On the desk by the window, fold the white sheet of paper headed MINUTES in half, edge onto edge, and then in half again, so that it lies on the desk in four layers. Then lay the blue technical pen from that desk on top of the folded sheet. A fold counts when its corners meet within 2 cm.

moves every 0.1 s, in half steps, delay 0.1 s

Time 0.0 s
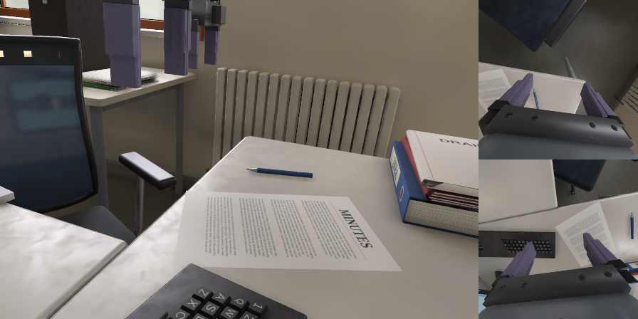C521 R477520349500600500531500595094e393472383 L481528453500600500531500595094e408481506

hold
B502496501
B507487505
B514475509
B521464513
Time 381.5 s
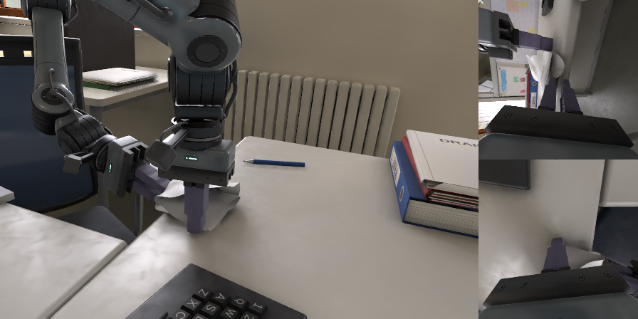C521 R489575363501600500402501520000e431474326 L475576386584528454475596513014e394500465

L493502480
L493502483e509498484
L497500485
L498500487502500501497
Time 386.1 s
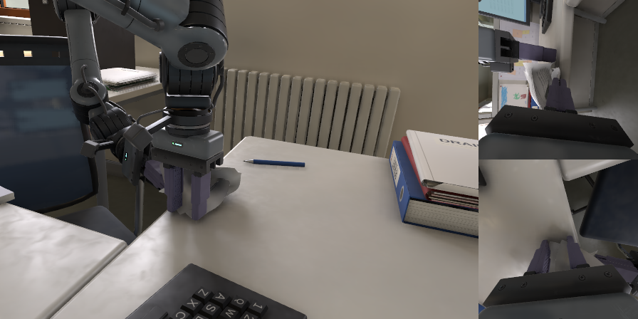C521 R484574373501600500411501546035e428479329 L476574392570527434480596518002e402499484

hold
hold
hold
hold
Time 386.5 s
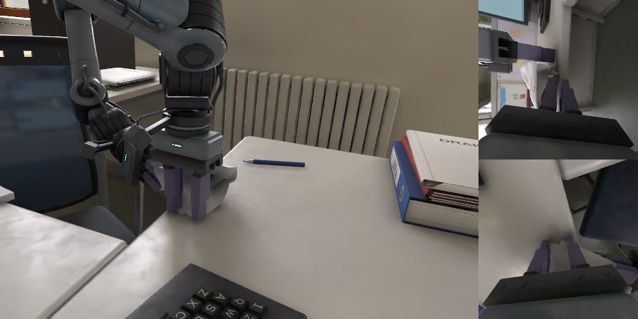C521 R484575373501600500411501546035e428479330 L476575392570528434480596519012e402499484

hold
hold
R498504499 L500500500500494500500
R498502499 L502502501500486500500
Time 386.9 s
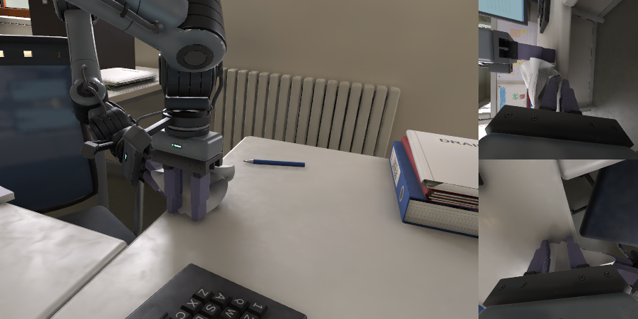C521 R484575373501600500411501546034e428479330 L476575392570528434479596519012e402499484

L502502501500478500500
L504502502500472500500
L504502502500470500500
L503502504500470500500
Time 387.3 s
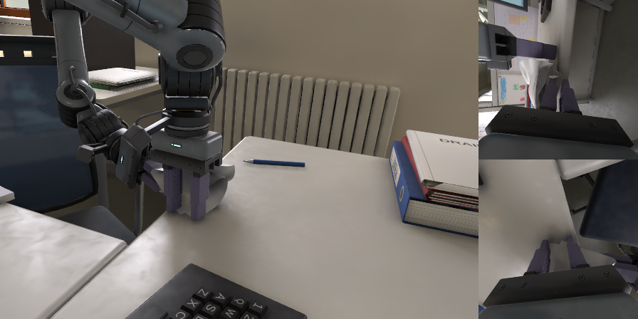C521 R484575373501600500411501546035e427479330 L477575393579528446477596516012e397500477

L501502503500474500500
L502500501500482500500
L502500501
L501502503502498501500
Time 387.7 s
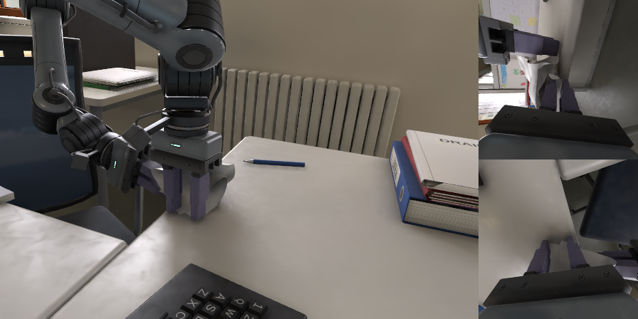C521 R484575373501600500411502546035e427479330 L477576393588528461474596511012e392500466

hold
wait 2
R500504500
R500506500 L498500499
L497500496
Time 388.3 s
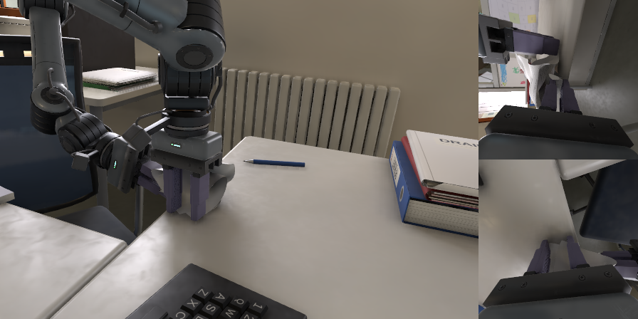C521 R484575373501600500411501546035e427479330 L477576393588529462474596512012e392500466

L498502492
L496502486500502500500
L495500484e510500494
L493500483499504502500
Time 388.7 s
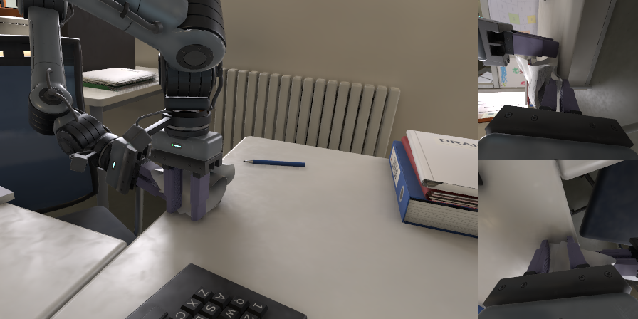C521 R484575373501600500411501546035e428479330 L477576392588529462474596512012e392500464

L494500481
L494500478500504500500
L493500476
L494502478500504500500
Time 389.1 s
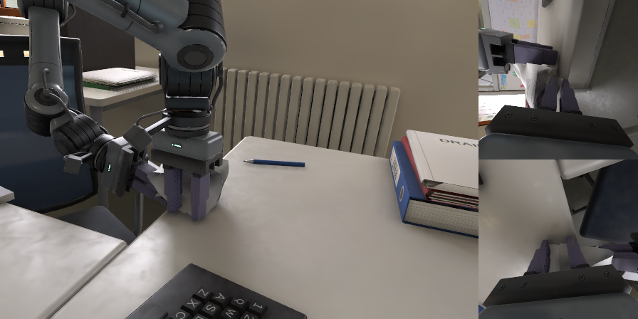C521 R484575373501600500411501546035e428479330 L475576388587529460474596512012e393500463

L495500479
L496500482
L495500484
hold
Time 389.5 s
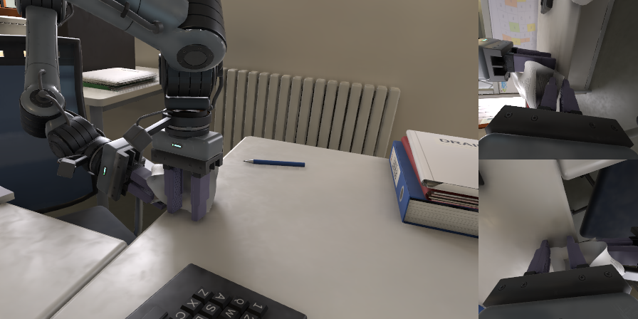C521 R484575373501600499411502546034e428479330 L474576385586529459474596513013e394499460

L501498498500502500500
L501498498
hold
hold
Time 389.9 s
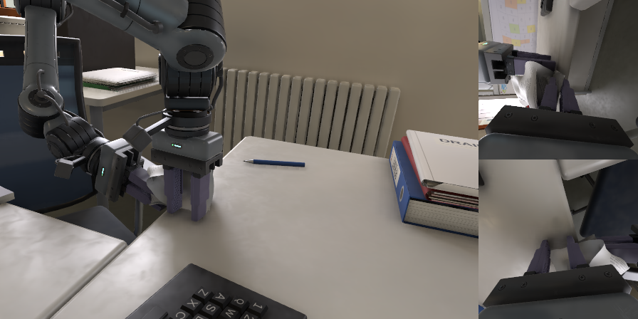C521 R484575373501600499411501546034e428479330 L474576384586529458474596513012e394499460

L500502500498500499509
L498506499
hold
L499500497500502500500
L497500496
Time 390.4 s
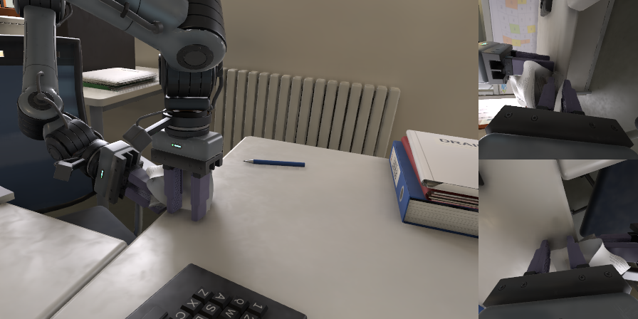C521 R484575373501600500411501546035e428479330 L474577384586528458475596512021e394499458

L494500490500504500500
L490500485500506500500
L490502485
hold
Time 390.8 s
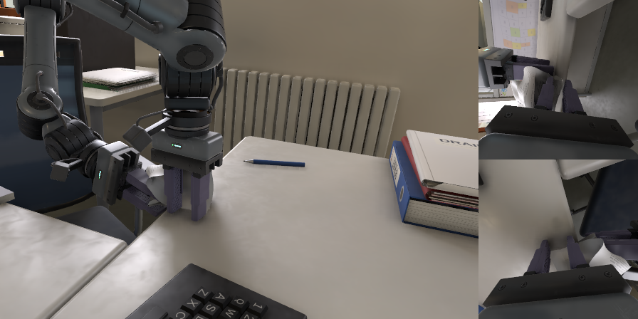C521 R484575373501600500411501546035e428479330 L473577381585528456475596513021e394499458

L497500496
hold
hold
hold
L499498502500502500490
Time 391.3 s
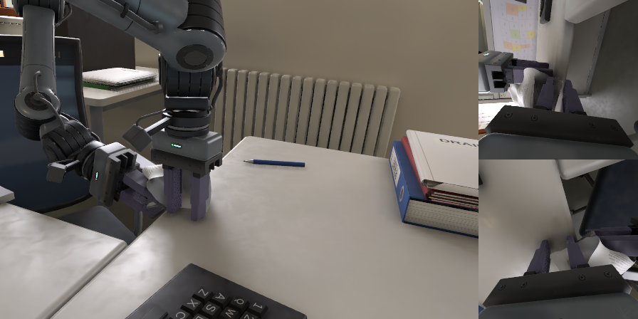C521 R484575373501600500411501546035e428479330 L472577380585528455475596513022e394499457

L497494501500502500490
L497496501500500500490
hold
L500500500
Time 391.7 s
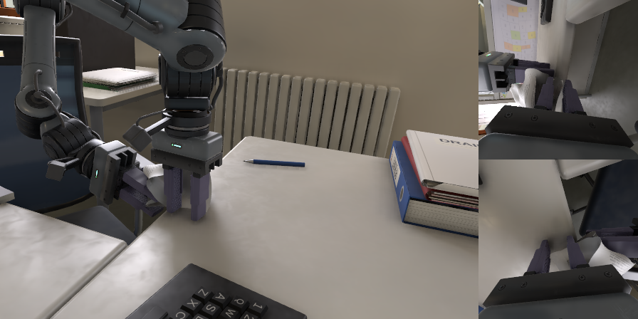C521 R484575374501600500411501546035e428479330 L472576380584528455475596513021e394499459

L500500500500500500493
L499500502502500501494
hold
hold
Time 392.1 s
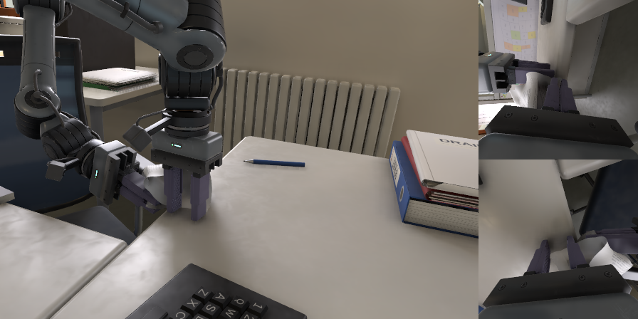C521 R484575374501600500411501546035e428479330 L472576380584528455475596514007e394499459

hold
L499502502
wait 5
L501500503
hold
hold
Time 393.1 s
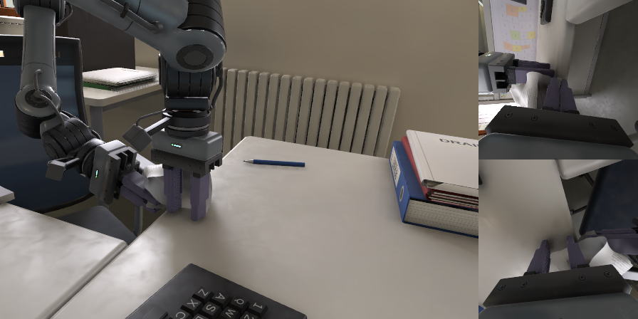C521 R484575374501600500411501546035e428479330 L472576380584529455475596514007e394499459

hold
R499500497
R499496497498500499497
R501496498 L501500503500504500500
R502496501500500500492 L500500504500508500500
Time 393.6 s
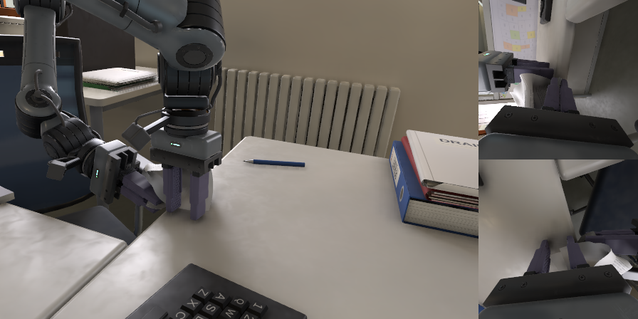C521 R483575373501600499411502546035e427479329 L472576381584529454475596514007e394499459

R503498506 L501500507500514500500
R502500508500500500494 L501500507499518502500
R502500505 L503500511500520500500
R500500504500500500494 L503498511500522500500
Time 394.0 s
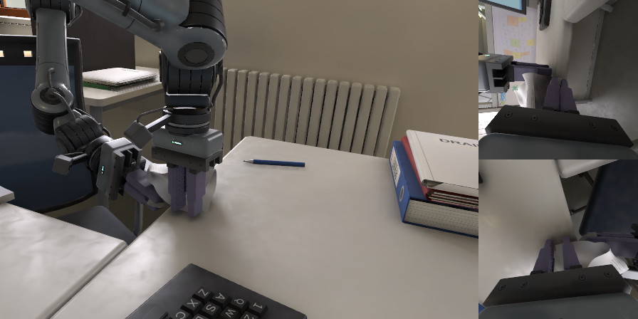C521 R484574374501600500411501546021e428479330 L472576382579529445476596517007e396500467

R500500504 L502498508500522500500
R500500504500500500494 L501500510500522500500
R499500502 L501500510500522500500
R499502502 L503498511500522500500
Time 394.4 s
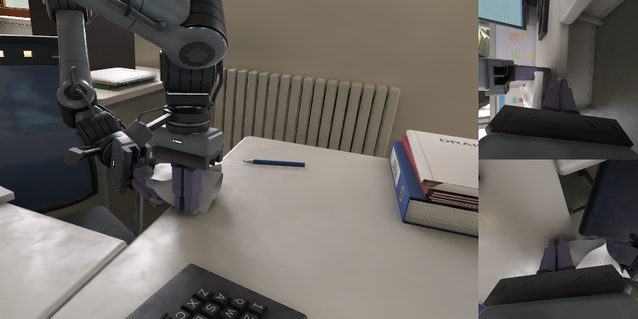C521 R484574375501600500411501546007e428479331 L473576384569529433479596520007e401500477

R496502503 L501498510500522500500
R496500503500500500493 L502498508498520499500e537492529
L501500507500516500500
R500500500 L502500505500510500500
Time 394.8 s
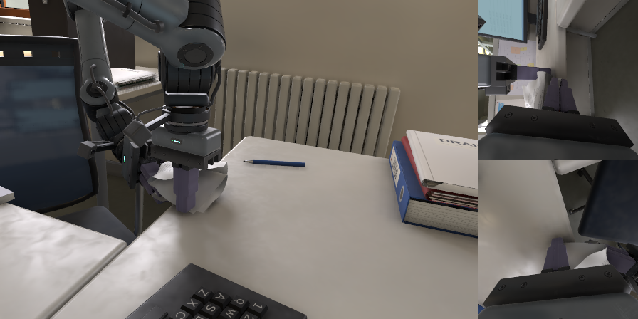C521 R483574376501600500411501546000e428479331 L473575387558529423483596523007e408499485

L501500503500506500500
hold
R498504499
R498506499
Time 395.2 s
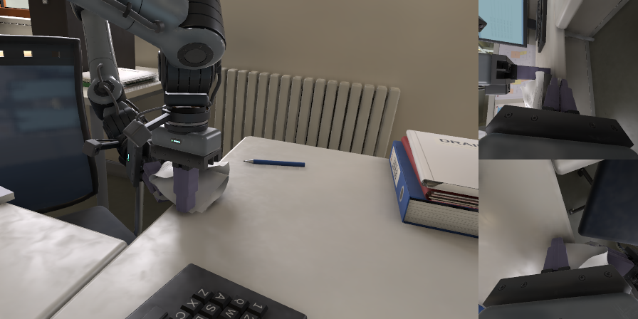C521 R483574376501600500411501546000e428479331 L473575387554529421484596524007e411498487

R500506500
R500506500
L500500500
hold
hold
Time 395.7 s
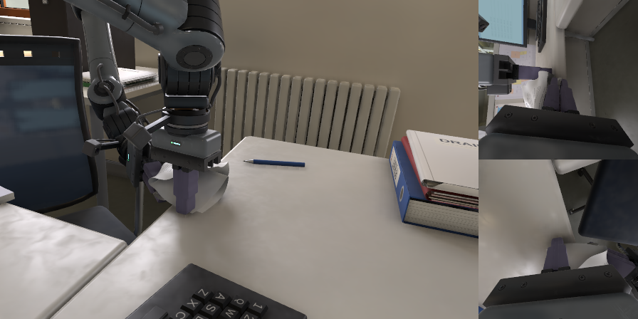C521 R483575376501600500411501546000e428479331 L473575387555529421484596524007e411498487

hold
hold
L501500498
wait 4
R500506500
R500508500 L498498499
L495500502500502500500
R498508499 L490500506500506500500
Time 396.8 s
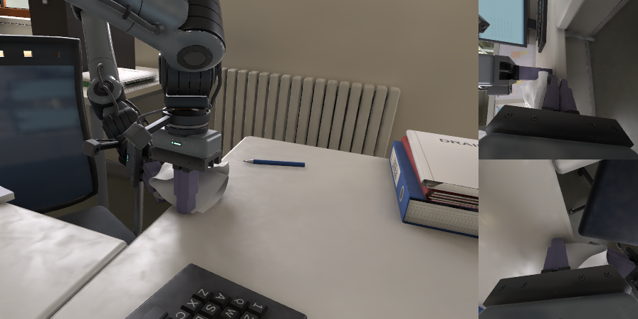C521 R483575376501600500411501546000e428479331 L473575387555529421484596524007e411498487

L487500507500508500500
L485500510499508502500
L483502511499508502500
L484502509500508500500
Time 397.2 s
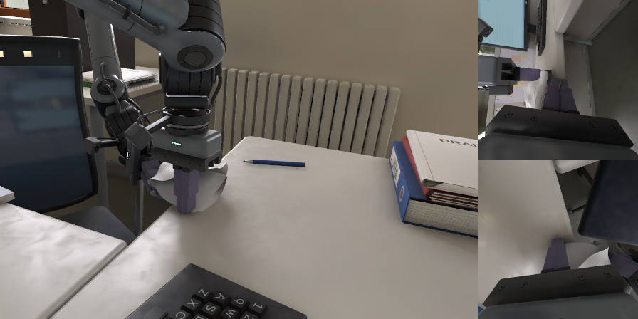C521 R483575376501600500411501545000e428479331 L471575388550528418485596524007e411497490

L487500507
hold
L494502503
hold
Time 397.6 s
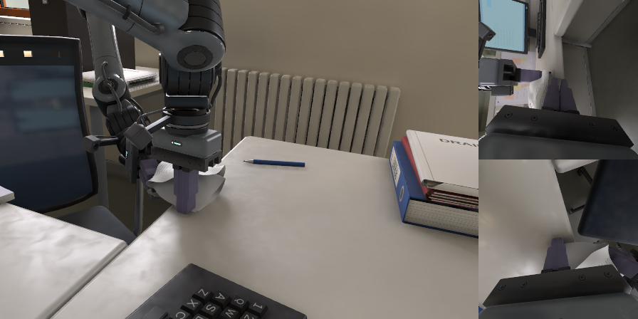C521 R483575376501600500411501545000e428479331 L470575389548528417486596524007e412497491

hold
L495502504500502500508
hold
hold
hold
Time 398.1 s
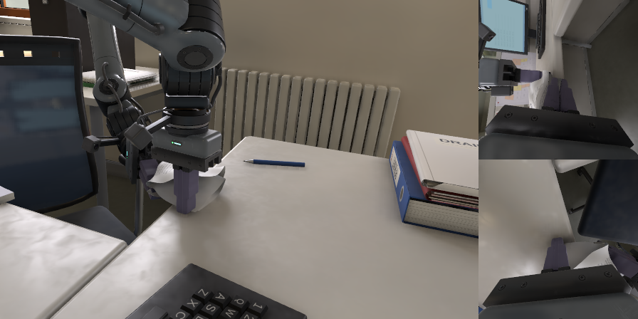C521 R483575376501600500411501545000e428479331 L470575389548528417486596524007e412497491

hold
L500500500
hold
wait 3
L495498504500496500500
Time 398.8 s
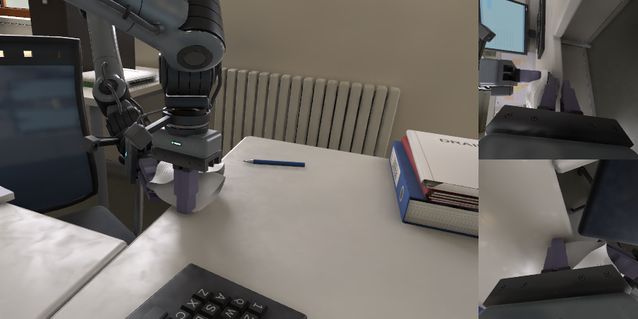C521 R483575376501600500411501546000e428479331 L470575389548528417486596525015e412497491

R497506496 L490498510500494500500
L482500517502490501500
L477498517500484500506
L474496511498478499500
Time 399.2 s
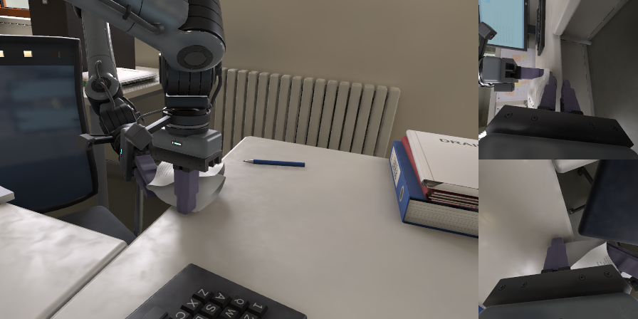C521 R483575376501600500411501546000e428479331 L467575392553529420484596524015e409497493

L474496506498474499520
L475494505498472499500
L478494504496470498534
L478494499497470496500
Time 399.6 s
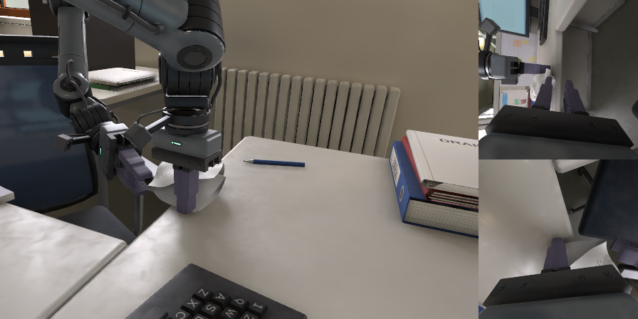C521 R483575376502600500411501546000e428479331 L462574393567527431481596519033e397498491

L480494498497472496518
L486496497497478496500
L490496497499484497500e481500467
L494498499
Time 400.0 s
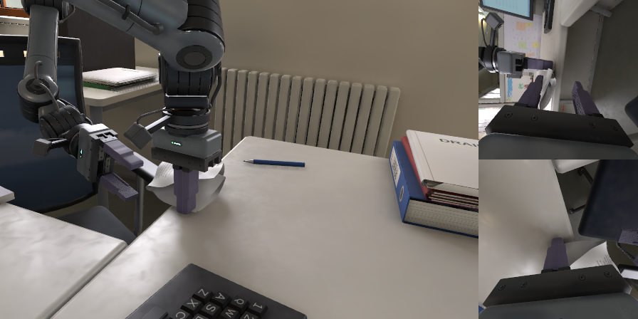C521 R483575376502600500411501546000e428479331 L458572393580524445480597514058e386499481

L496500500500498500500
hold
hold
hold
L502498508498494499500
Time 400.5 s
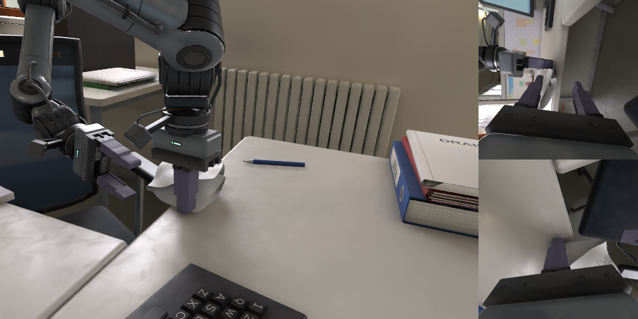C521 R483575376502600500411501546000e428479331 L458572393581524447480597513058e385499479

L507494517498490499496
L508490523499486497500
L513486530498482495494
L515486526497482496500
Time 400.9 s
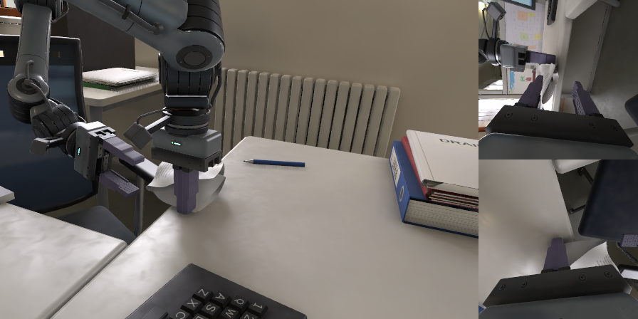C521 R483575376502600500411501546000e428479331 L459571396585523452480597511056e383499478

L516490525497484496500
L517492516499488497500
L515496506501494498496
L520498497
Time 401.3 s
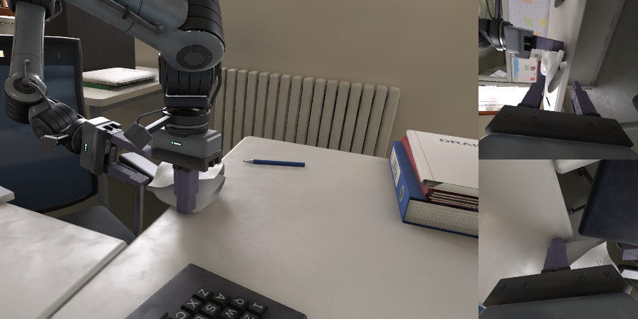C521 R483575376502600500411501546000e428479331 L462569401590520462482598508052e381498475

L525500491
L531500489
L532502488
L527502487
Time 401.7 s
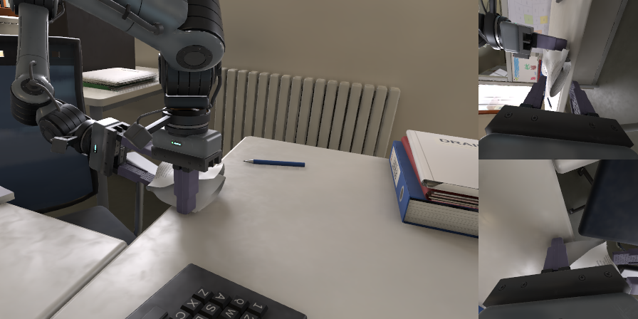C521 R483575376502600500411501546000e428479331 L468568400591519463482598508048e384499473

L521502491499500502497
L509502496
hold
hold
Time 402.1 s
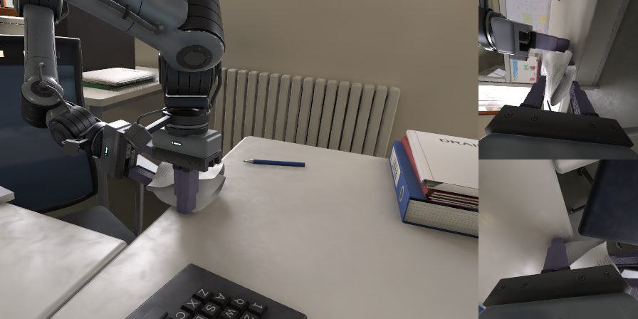C521 R483575376502600500411501546000e428479331 L473569398591520463481598507048e387499471

L498500499500500500497
hold
L500500500
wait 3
L498502499500500500460
L498502499500500500460
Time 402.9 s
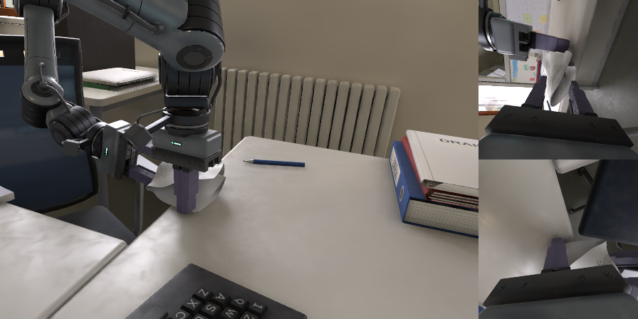C521 R483575376502600500411501546000e428479331 L473569398591520463481598507045e387499471

L500502500500500500460
L499502502
L499502502500500500461
L497504501
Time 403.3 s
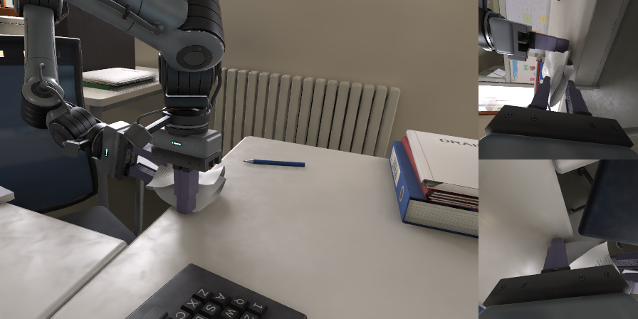C521 R483575376502600500411501546000e428479331 L473569398591520463482598507025e387499471

hold
L500502500
hold
hold
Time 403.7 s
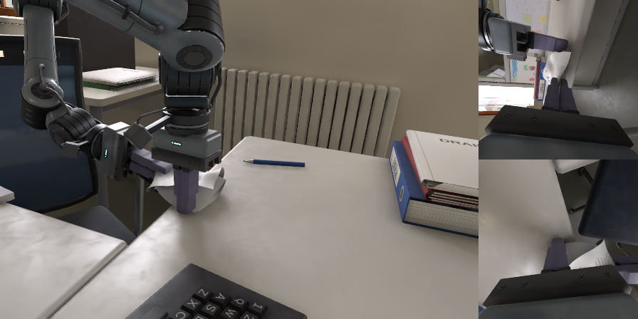C521 R483575376502600500411501546000e428479331 L473570398591520463481598507007e387499470

hold
hold
R496498495
R495490493
R492486485504498500500
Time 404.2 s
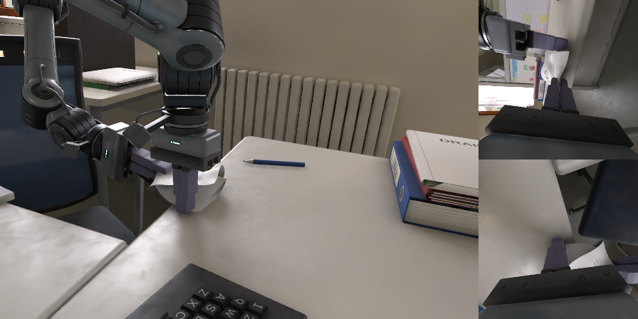C521 R483575375501600500411501546000e427479331 L473570398591520463481598507006e387499470

R492484477511494497500
R488488468518492496500 L500502500
R486490467523492494510
R487490470524492493500e461492433 L501504498
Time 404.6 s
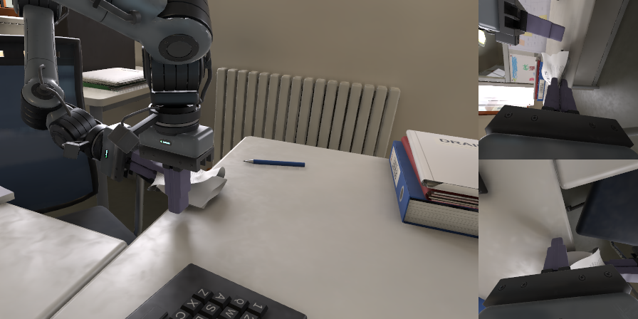C521 R481572370503599510409499542000e423479322 L473570398591520463481598507006e387499470

R487492473523492492530 L503504499
R491492475521492491500 L503504499
R489492478521492491540 L502504501
R490494481519492490527 L503504499
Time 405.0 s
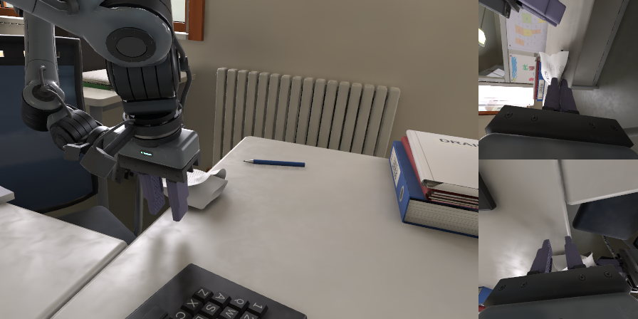C521 R478570364509596527407498536035e414478309 L473571398591520463481598507006e388499469

R492496482518494492528 L503504499
R493498487515496494500 L503502499
R496498491510496494500
hold
